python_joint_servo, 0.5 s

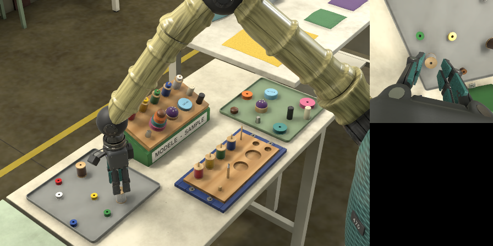R joints 136 16 -11 102 -7 -34 -19, 721 -442 78, -1 0 -100, 10 -99 0, 41. Torso joints 658. Base. Camera 794 786 1204, -18 -78 -60, -98 22 0
arm.servo_j([2.381, 0.274, -0.191, 1.772, -0.127, -0.586, -0.325])
arm.gripper.move(0.041)
torso.move(0.658)
base.move(0.000, 0.000, 0.000)

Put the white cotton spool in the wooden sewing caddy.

arm.servo_j([2.373, 0.277, -0.189, 1.772, -0.127, -0.573, -0.325])
